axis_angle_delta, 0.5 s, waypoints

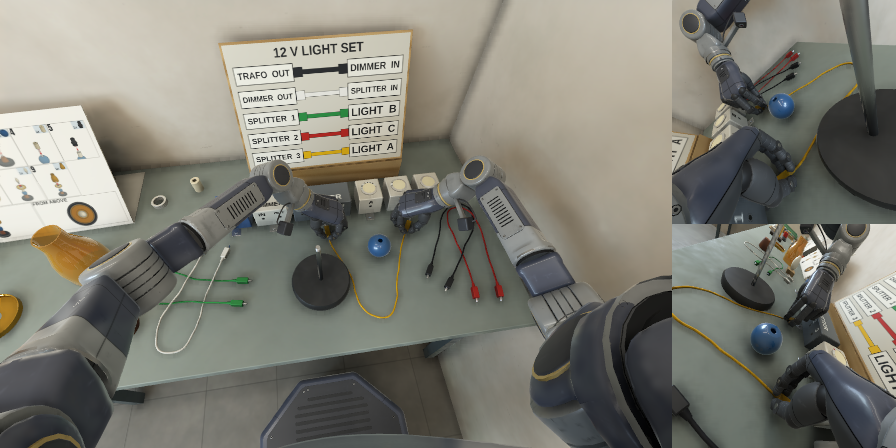R 500 -257 18, 0 0 -100, 30 95 0, 6, tips 18 35 125, 24 52 124, 6 60 126, -10 43 56, -22 42 51. L 511 -50 16, 0 0 -100, 10 99 0, 7, tips 17 -34 124, 23 -51 124, 6 -60 125, -10 -43 56, -22 -42 51. Base. Camera 102 -11 688, 54 -8 -84, -14 -99 0

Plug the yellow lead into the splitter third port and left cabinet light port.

right position: 0.1 0.0 -0.2; rotation: -0.81 -0.47 0.35 0.1; gripper: 3.2; thumb: -0.2 -1.0 -0.1; index: 0.0 2.1 0.0; middle: 0.0 0.9 -0.1; ring: 0.0 -0.2 0.7; little: 0.1 -0.2 0.7
left position: 0.1 -0.1 -0.2; rotation: 0.74 -0.44 0.51 0.1; gripper: 3.1; thumb: -0.2 1.0 0.0; index: 0.1 -2.0 0.1; middle: 0.0 -0.8 0.0; ring: 0.0 0.2 0.7; little: 0.1 0.2 0.6
base: 0.0 0.0 0.0
